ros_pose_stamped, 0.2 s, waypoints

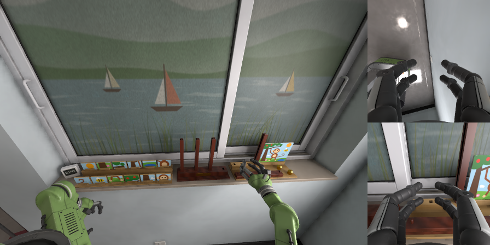R 691 -167 997, 94 33 0, 33 -94 0, 24, tips 18 -20 146, 18 20 146, -18 20 146, -18 -20 147. L 289 519 840, 17 3 -98, 96 20 17, 50, tips 18 33 146, 18 -33 147, -18 -33 147, -18 33 147. Base. Camera 120 27 1495, 86 25 -45, 28 -96 0
right_pose: {position: {x: 0.6906, y: -0.1669, z: 0.9965}, orientation: {x: -0.696, y: -0.118, z: -0.699, w: 0.117}}
right_gripper: {position: 0.0242}
right_thumb: {thumb_x: 0.0185, thumb_y: -0.0200, thumb_z: 0.1463}
right_index: {index_x: 0.0184, index_y: 0.0202, index_z: 0.1462}
right_middle: {middle_x: -0.0184, middle_y: 0.0203, middle_z: 0.1465}
right_ring: {ring_x: -0.0184, ring_y: -0.0199, ring_z: 0.1466}
left_pose: {position: {x: 0.2893, y: 0.5188, z: 0.8395}, orientation: {x: 0.630, y: 0.772, z: 0.067, w: 0.056}}
left_gripper: {position: 0.0499}
left_thumb: {thumb_x: 0.0184, thumb_y: 0.0329, thumb_z: 0.1463}
left_index: {index_x: 0.0184, index_y: -0.0331, index_z: 0.1465}
left_middle: {middle_x: -0.0184, middle_y: -0.0331, middle_z: 0.1465}
left_ring: {ring_x: -0.0184, ring_y: 0.0331, ring_z: 0.1465}
base: {forward: 0.0000, left: 0.0000, turn_left: 0.000}

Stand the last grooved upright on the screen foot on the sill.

right_pose: {position: {x: 0.7141, y: -0.2121, z: 0.9962}, orientation: {x: -0.700, y: -0.116, z: -0.696, w: 0.114}}
right_gripper: {position: 0.0241}
right_thumb: {thumb_x: 0.0185, thumb_y: -0.0198, thumb_z: 0.1462}
right_index: {index_x: 0.0184, index_y: 0.0200, index_z: 0.1462}
right_middle: {middle_x: -0.0184, middle_y: 0.0197, middle_z: 0.1467}
right_ring: {ring_x: -0.0184, ring_y: -0.0198, ring_z: 0.1466}
left_pose: {position: {x: 0.2895, y: 0.5188, z: 0.8395}, orientation: {x: 0.629, y: 0.772, z: 0.068, w: 0.056}}
left_gripper: {position: 0.0501}
left_thumb: {thumb_x: 0.0184, thumb_y: 0.0323, thumb_z: 0.1465}
left_index: {index_x: 0.0184, index_y: -0.0334, index_z: 0.1467}
left_middle: {middle_x: -0.0184, middle_y: -0.0334, middle_z: 0.1467}
left_ring: {ring_x: -0.0184, ring_y: 0.0334, ring_z: 0.1467}
base: {forward: -0.0002, left: 0.0001, turn_left: 0.000}
